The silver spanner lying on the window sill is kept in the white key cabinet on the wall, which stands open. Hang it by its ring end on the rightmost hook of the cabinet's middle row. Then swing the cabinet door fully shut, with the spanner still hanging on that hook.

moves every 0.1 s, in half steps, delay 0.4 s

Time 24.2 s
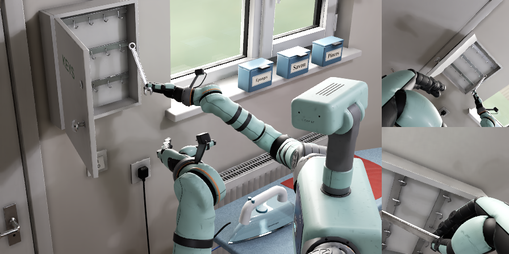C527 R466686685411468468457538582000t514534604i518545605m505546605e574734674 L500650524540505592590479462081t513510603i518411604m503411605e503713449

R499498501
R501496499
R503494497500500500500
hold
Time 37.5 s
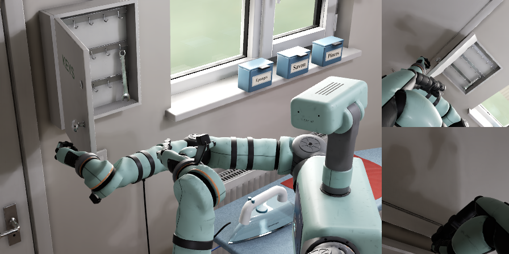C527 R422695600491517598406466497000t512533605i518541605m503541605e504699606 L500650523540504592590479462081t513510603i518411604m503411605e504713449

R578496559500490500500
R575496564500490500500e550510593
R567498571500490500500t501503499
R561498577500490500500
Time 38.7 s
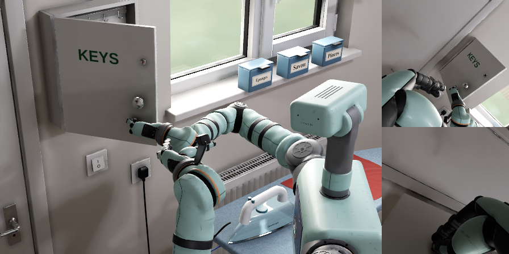C527 R461695640464517592410466471000t512534604i518542605m503541605e540702667 L500650524540504592590479462081t513510603i518411604m503411605e503713449

R493498589500486500500t503522490i498485493m501493496
R488496586500486500500t505530483i497479488m501490494
R482496577499486501500i497480489m501491495
R480498566497488500500t505526485
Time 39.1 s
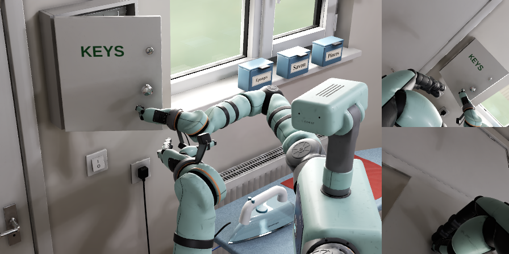C527 R464695661454517587414467462000t512534604i518542605m503541605e563692676 L500650524540505592590479462081t513510603i518411604m503411605e503713449

R480498555499490499500i498483490
R480496546500490500500t505520489i498486492m501493496
R481496538500492500500t503512494i499492496m500496498
R484496529500494500500t502504497i501498499m500499499
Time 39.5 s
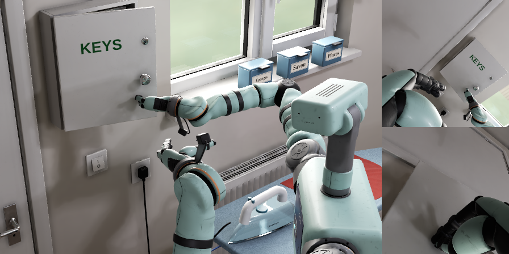C527 R460695680446517582418466453000t511539602i518538604m504540604e574687676 L500650524540505592590479462081t513510603i518411604m503411605e503713449

R488496519501496501500t501497500i502502501m498501501
R493498513t501497500i503502501
R498496507500498500500
hold
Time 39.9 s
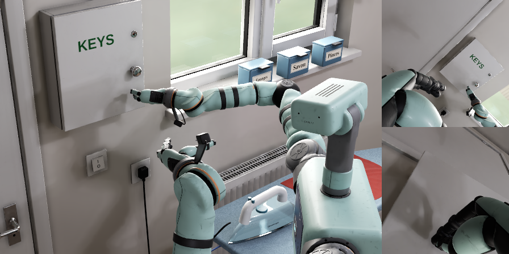C527 R455695691440518578422467448000t511539602i517538604m504541605e573689677 L500650524540505592590479462081t513510603i518411604m503411605e503713449

R512496492
R522496482i501500500
R538496470t500497500i500502500m500503500
R552496459t500496501i500504501m500504500
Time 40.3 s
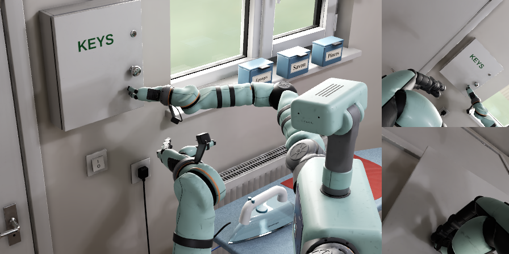C527 R453695695438517577423467445000t511536602i519541605m502541605e572690677 L500650524540505592590479462081t513510603i518411604m503411605e503713449

R561496454t500492501i501509501m500508500
R562496452t500492501i502512501m500508500
R561498451t501493501i500511501m501507500
R558498454t501496501i500508501
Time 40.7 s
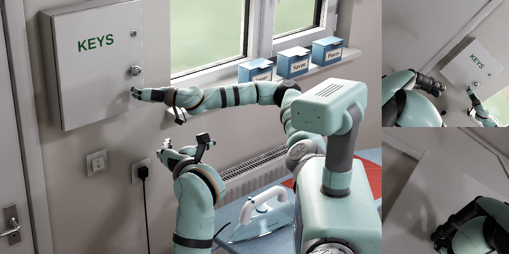C527 R457695691438517577423467445000t511536602i520541605m502542606e576687676 L500650524540505592590479462081t513510603i518411604m503411605e503713449

R549498462t501496500i499506499m501505500
R538498470t501492500i499509499m500509500
R522498482t501487500i499513498m500514500
R510498493t501483500i499517499m500515500
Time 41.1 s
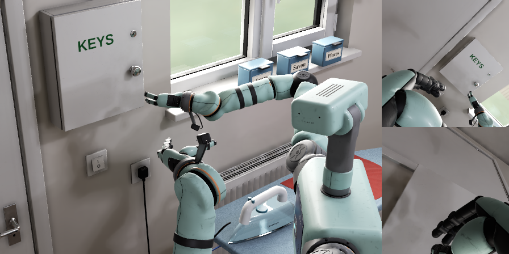C527 R470695681438517577423467445009t511528603i520549606m502550605e587679674 L500650524540505592590479462081t513510603i518411604m503411605e503713449

Rt501481501i499518500m500517500
Rt501481501i499518500m500518500
Rt501483500i499515500m500519500
Rt500486498i500511499m500515499
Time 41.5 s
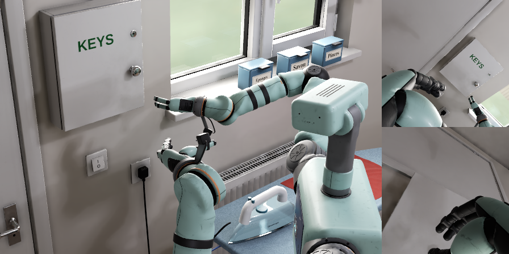C527 R478695675438517577423467445031t512518604i519561605m503562605e593673670 L500650524540504592590479462081t513510603i518411604m503411605e503713449

R503494497i500507499
R503494494t500495499i500505499m500504500
hold
R502496496
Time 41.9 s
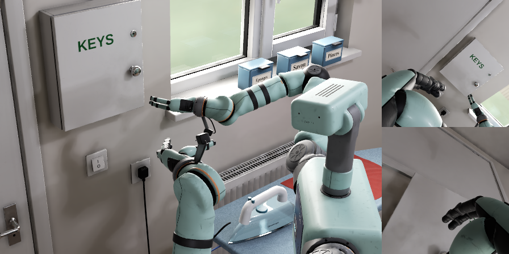C527 R478695675438518577423467445070t513498605i518581606m503580606e593673670 L500650524540505592590479462081t513510603i518411604m503411605e503713449

hold
hold
hold
hold
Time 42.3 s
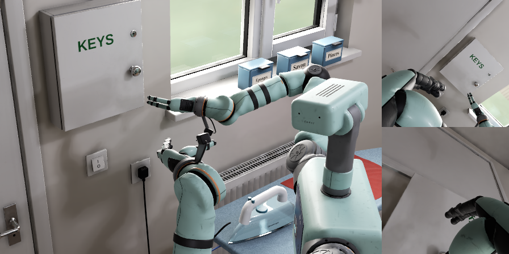C527 R479695674438517577423467445080t513489603i518589604m503590605e593673670 L500650524540505592590479462081t513510603i518411604m503411605e503713449

hold
hold
hold
hold
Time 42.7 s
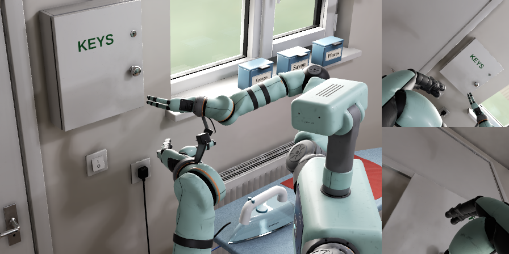C527 R478695674438517577423467445080t513489603i518589604m503590606e593673670 L500650524540505592590479462081t513510603i518411604m503411605e503713449

hold
hold
hold
hold
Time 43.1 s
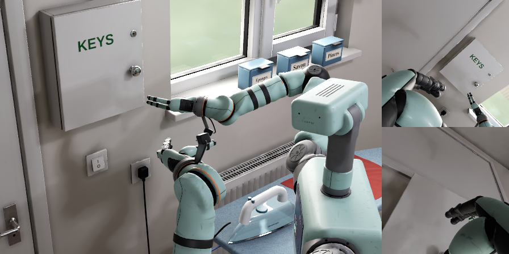C527 R478695674438517577423467445080t513489603i518589604m503590606e593673670 L500650524540505592590479462081t513510603i518411604m503411605e503713449

done
